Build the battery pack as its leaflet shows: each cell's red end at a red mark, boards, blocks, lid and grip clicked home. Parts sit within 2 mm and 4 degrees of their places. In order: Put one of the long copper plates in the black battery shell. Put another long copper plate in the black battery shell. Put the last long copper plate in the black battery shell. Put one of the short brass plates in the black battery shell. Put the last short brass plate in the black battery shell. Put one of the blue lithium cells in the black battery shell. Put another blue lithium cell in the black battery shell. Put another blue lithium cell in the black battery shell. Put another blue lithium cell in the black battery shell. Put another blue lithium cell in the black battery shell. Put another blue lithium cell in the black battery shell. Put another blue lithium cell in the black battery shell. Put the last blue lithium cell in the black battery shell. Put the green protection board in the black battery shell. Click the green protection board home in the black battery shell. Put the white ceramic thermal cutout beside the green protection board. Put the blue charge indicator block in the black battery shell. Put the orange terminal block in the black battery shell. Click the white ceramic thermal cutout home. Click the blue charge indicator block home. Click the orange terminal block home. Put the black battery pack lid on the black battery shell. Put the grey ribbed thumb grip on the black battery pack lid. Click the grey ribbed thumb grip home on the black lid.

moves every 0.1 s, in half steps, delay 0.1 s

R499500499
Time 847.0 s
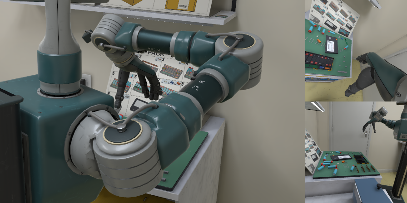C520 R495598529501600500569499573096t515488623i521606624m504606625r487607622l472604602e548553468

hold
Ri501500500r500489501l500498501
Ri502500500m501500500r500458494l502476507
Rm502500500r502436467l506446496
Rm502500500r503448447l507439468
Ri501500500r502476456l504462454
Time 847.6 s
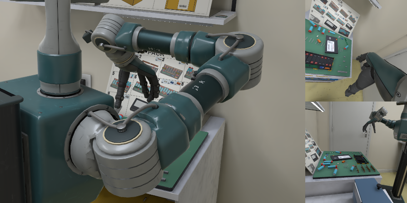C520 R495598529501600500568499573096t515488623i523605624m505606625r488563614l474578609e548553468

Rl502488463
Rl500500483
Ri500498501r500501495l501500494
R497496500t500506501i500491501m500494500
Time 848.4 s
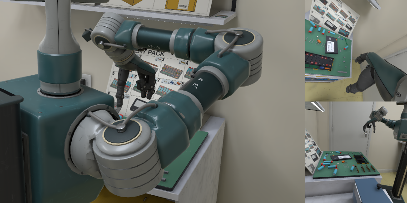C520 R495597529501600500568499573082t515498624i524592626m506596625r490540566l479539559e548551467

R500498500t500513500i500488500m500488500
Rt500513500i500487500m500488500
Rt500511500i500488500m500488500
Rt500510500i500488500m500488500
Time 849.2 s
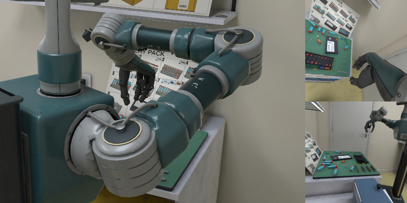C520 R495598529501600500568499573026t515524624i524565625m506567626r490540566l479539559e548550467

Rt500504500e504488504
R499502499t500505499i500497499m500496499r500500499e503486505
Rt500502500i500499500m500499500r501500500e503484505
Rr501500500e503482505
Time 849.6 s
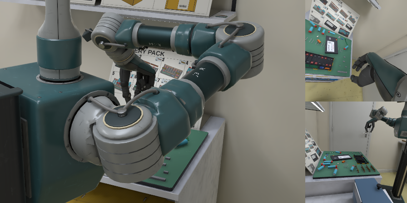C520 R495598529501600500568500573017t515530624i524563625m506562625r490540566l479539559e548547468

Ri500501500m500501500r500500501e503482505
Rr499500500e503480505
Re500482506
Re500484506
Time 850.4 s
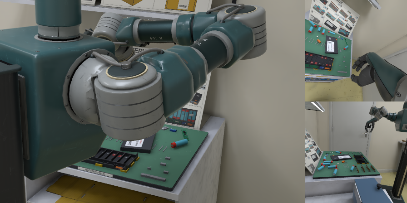C520 R495598529501600500569500573017t515531624i524563625m506562625r490540566l479539559e549538470

Re500488503
hold
Re501492501
R499498499
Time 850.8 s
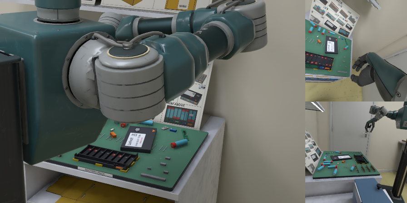C520 R495597529501600500568499573017t515531624i524563625m506562625r490540566l479539559e549535471

hold
hold
hold
hold
hold
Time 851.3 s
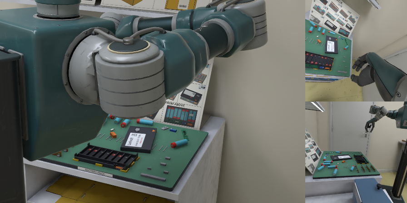C520 R495597529501600500568500573017t515531624i524563625m506562625r490540566l479539559e549535471

B502505503
B506513508
B511523514
B515532520
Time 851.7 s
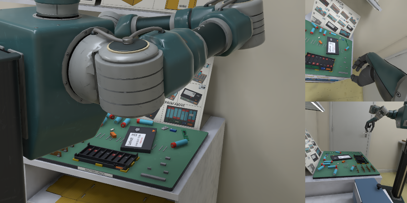C520 R492597532500600501567499574017t515531624i524563625m506562625r490540566l479539559e547535474

B518540525
B521547530
B523552533
B525556535
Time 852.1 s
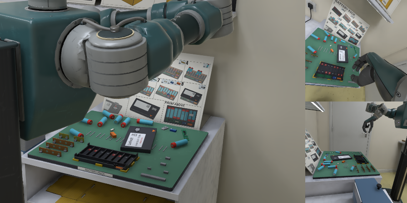C520 R475597554500600500561500579017t515531624i524563625m506562625r490540566l479539559e536535498

B526559536
B526561538
R496500499 B525561538
B525559537
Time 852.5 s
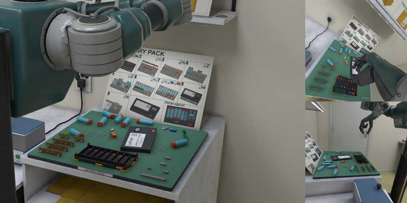C520 R448597581500600500552500586017t515531624i524563625m506562625r490540566l479539559e516535532

B524555534
B522550531
B520544528
B517537524
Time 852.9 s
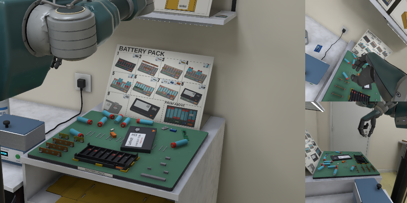C520 R420598603501600500543500590017t515531624i524563625m506562625r490540566l479539559e492535562

B513529518
B509520512
B506511507
hold
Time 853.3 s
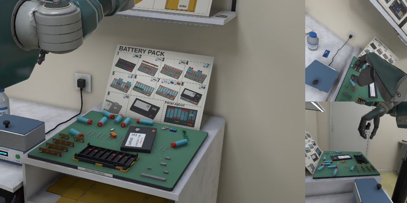C520 R406597613501600500538500592017t515531624i524563625m506562625r490540566l479539559e478535577

hold
hold
hold
hold
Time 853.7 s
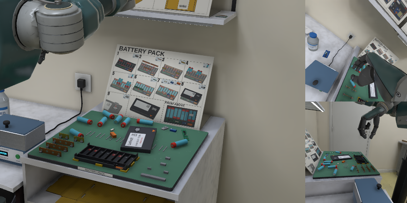C520 R407597613500600500538499592017t515531624i524563625m506562625r490540566l479539559e477535578

hold
R497500497499500501500
R494504495497502506500
R488508489496504510500e503506500
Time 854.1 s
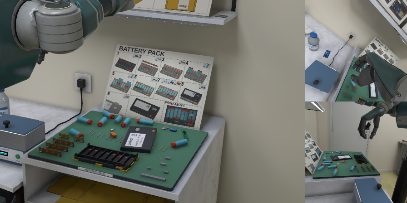C520 R406598613499600500538501592017t515531624i524563625m506562625r490540566l479539559e477535578

R481512485494506516500e510504498
R476516481490506523500e511506497
R470518476486510530500e514512496
R464518471484514536500e514514496
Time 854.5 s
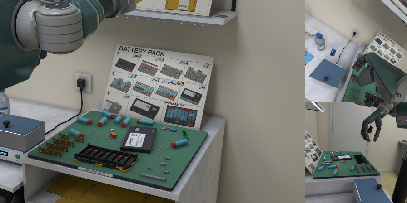C520 R402601610485599494542512590017t515531624i524563625m506562625r490540566l479539559e479536578

R457516467480518541500e521516495
R453512463474520547500e522520493
R448506459470524551500e526522492
R445500456466530556500e528522490
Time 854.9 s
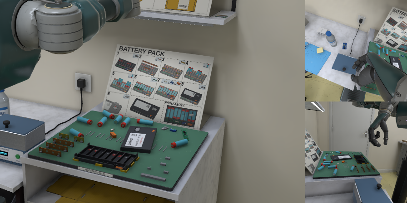C520 R391604602452586482545541579017t515531624i524563625m506562625r490540566l479539559e482540577

R444492455459536557500e525524490
R442482456452540559500
R444470461447544562500e528530487
R450458466441548563500e533516484
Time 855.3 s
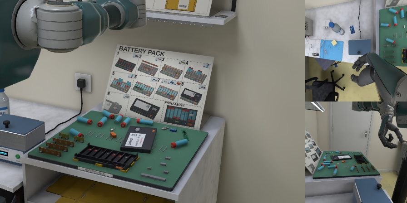C520 R377600592416550479536581547017t515531624i524563625m506562625r490540566l479539559e487546575

R455446476434550564500e532524483
R462440485427552566500e530532481
R476434500421554567500e530536479
R488432513416554564500e531538477
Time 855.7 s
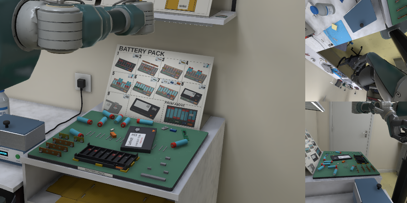C520 R368586589400499505498600491017t515531624i524563625m506562625r490540566l479539559e493551572

R500436521410552564500e530540476
R509444529403550566500e527540476
R516460533397548566500e521542476
R520482531393546562500e513542482
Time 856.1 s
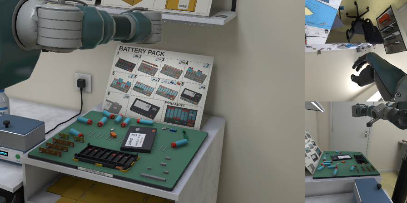C520 R369572597420475554443559443017t515531624i524563625m506562625r490540566l479539559e499557568

R520506526386542561500e506540487
R521532524383542559500e500536492
R524552521385544556500e497530495
R529570515388546553500e496526496
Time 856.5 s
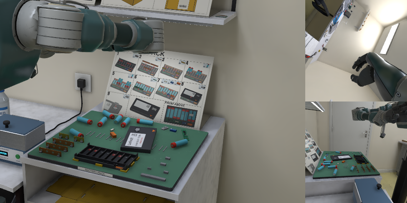C520 R376576604450509586415475453017t515531624i524563625m506562625r490540566l479539559e501563565

R534584509392548548500e496524496
R540594501399552544500e494522497
R548600492407556538500e494518497
R553604477414560533500e493518499
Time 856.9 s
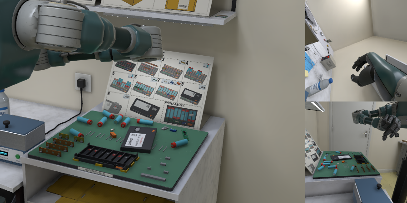C520 R385597605468561572429434524017t515531624i524563625m506562625r490540566l479539559e500568564

R558602469422562527500e494514500
R559596459432560519500e494512500
R561588453438560512500e494512500
R562580446446558506500e492512500
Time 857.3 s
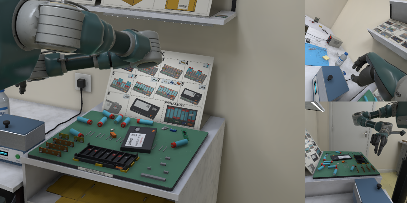C520 R399620597479589540466455583017t515531624i524563625m506562625r490540566l479539559e499572564

R561570444455554502500e494508500
R556558443462550498500e494510500
R555548445468546493500e493510502
R550538448475540491500e493506502
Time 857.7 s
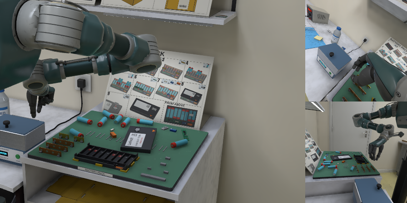C520 R413634584488598516505485599017t515531624i524563625m506562625r490540566l479539559e498575563

R546530452480534490500e494506500
R539522460484528491500e497504500
R531516466487522491500e497504500
R523510475491518492500e499502501
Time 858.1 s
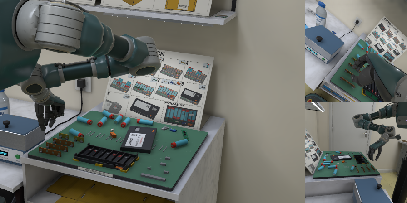C520 R424641574496600504529498596017t515531624i524563625m506562625r490540566l479539559e497577563

R513506482494512495500e497502500
R507502490497506495500
R501500496
hold
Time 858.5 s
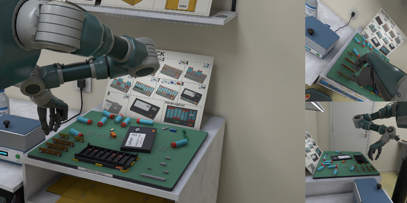C520 R427642571500600500536500593017t515531624i524563625m506562625r490540566l479539559e497578563

R497500500500500500500
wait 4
R497498497
hold
R497500497
hold
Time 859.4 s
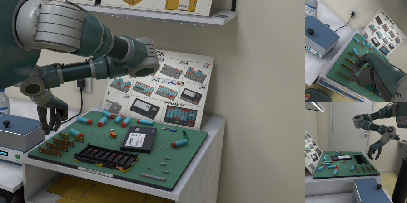C520 R427642570500600500536500593017t515531624i524563625m506562625r490540566l479539559e497578563

hold
R497512500
R497524500
R499534499
R497538497e498512496
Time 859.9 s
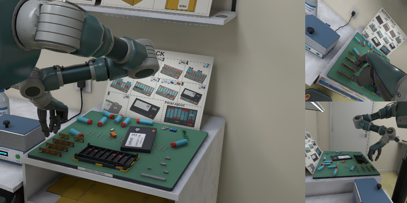C520 R427644571500600500536500593017t515531624i524563625m506562625r490540566l479539559e496580562

R497528500e499506499
R497516500e501504499
R497512500e501504499
R499514499
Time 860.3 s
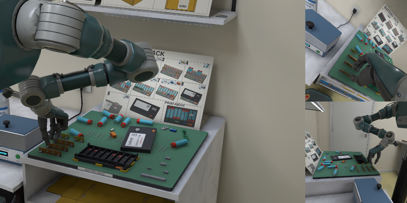C520 R427651571500600500536500593017t515531624i524563625m506562625r490540566l479539559e496582561

R499516499
R499518499
R499514499
R496508499
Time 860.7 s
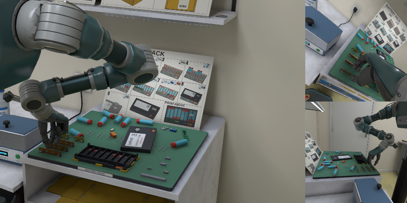C520 R427654571500600500536500593017t515531624i524563625m506562625r490540566l479539559e496583561

R496504499
hold
hold
R496510496t500502500i500499500m500498500
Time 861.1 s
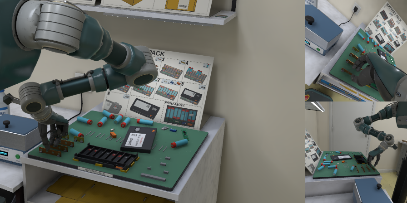C520 R427655571500600500536500593017t515531624i524563625m506562625r490540566l479539559e495584560

R493518493t500504499m500499500
R493520496t501512497i499496499m500495498r500500498l500501498
R496514499t500501500i500501500m501500500r501500500l500501500
R499508499t501507498i500497499m500497499r500500499l500500499
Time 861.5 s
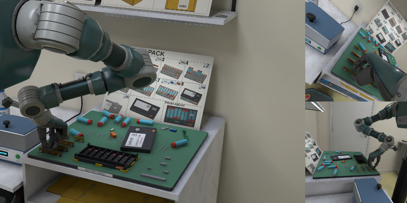C520 R426659570500600500536500593011t515535624i523561625m506560625r490540566l479539559e494586560

Rt499495501i501501501m500501501r500500501l500499501
Rt500502500i500499500m500499500
Rt500507498i499497499m500497499r500500498l500500498
Rt500497501i500499500m500501500r500500501l500500501
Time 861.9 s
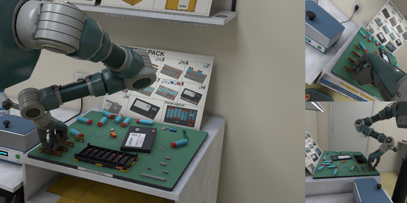C520 R427660570500600500536500593008t515537623i524561625m506559625r490540566l478539559e494587559

Rt500498501m500499501r500500501
Rt500494502i501499501m500498501
Rt500497501i500497501
Ri500496500m500495500l501500500
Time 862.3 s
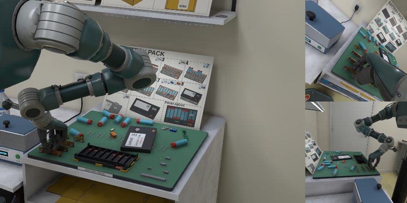C520 R426660570500600500536500593007t515536624i524559625m506558625r490540566l478539560e494587559

Ri500495500m500496500
Ri500494500m500495500
Ri500495500
Rt500506499i499498499m500498499r500500499l500500499
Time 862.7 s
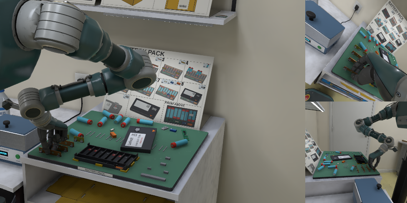C520 R427660570500600500536500593004t515535624i524554626m506553625r490540567l479539560e494587559

Rt501512497i499497498m500496498r500500497l500500498
Rt501517494i498495497m499494496l501500497
Rt501515494i498494497m499493496r500500497
Rt501514495i498493497m499491496r500500497l501501497
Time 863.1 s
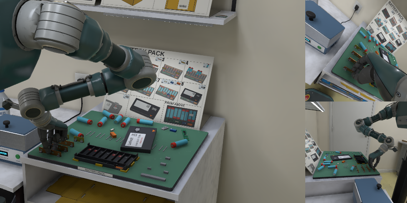C520 R427660570500600500536500593000t515539624i523552625m506551625r490540564l479539558e494587559

Rr500500497
R497498497r500500497l500500498e499494504
R497484497r500500497l500500498e502488507
R499470499e505482507
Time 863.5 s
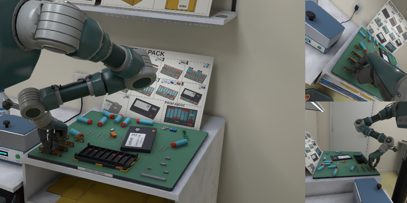C520 R427659570500600500536500593000t515540624i523551625m507551625r490540561l479540555e494586560

R510454498500500497500m499491495r500501497l500501498e514474505
R527448494498498493500e526466501
R555460490496498486500e539458495
R584476484496498478500r499501499l500501499e552454484
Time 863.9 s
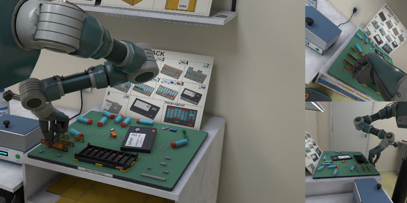C520 R429651569502600499536500593000t515540624i523551625m507550625r490541558l479540553e497581561

R605490482494496473500e558448474
R614498478494494471500e562448467
R607500480494496473500r500501499l500501499e560464451
R591500482494498476500e563490430
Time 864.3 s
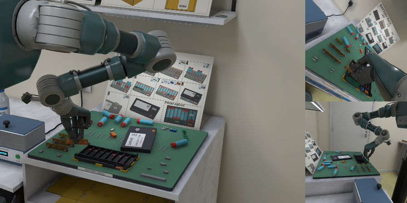C520 R452647566520598496533497594000t515540624i523551625m507550625r490541557l478541552e509571556

R569502486496498480500e552502433
R548504489496498486500e535506446
R527508494500498492500e523510459
R511510497e511512472
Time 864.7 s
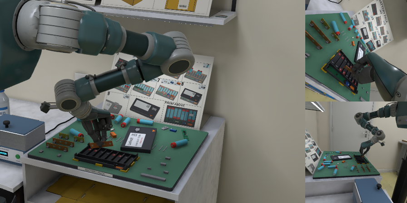C520 R469648563534594493530496595000t515540624i523551625m507550625r490542556l478542551e520570543

R501508499500500497500e508512483
R499506499e506512484
hold
hold
